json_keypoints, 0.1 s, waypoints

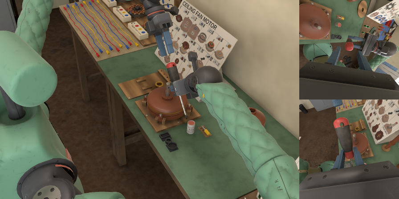R 579 38 217, 2 76 -64, 100 -2 0, 26. L 582 121 314, -2 -64 -77, -1 -77 64, 52. Camera 59 -757 963, 35 68 -65, 89 -46 -1
{"right": {"points": [577.2, -54.3, 294.1, 555.8, 38.0, 216.8, 602.3, 37.0, 216.8]}, "left": {"points": [583.8, 197.2, 405.8, 581.1, 93.0, 336.4, 582.1, 148.0, 290.7]}}

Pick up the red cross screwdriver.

{"right": {"points": [577.6, -54.5, 294.0, 569.4, 37.4, 216.7, 589.4, 37.0, 216.7]}, "left": {"points": [583.8, 194.5, 402.1, 581.3, 90.0, 333.1, 582.5, 144.8, 287.1]}}
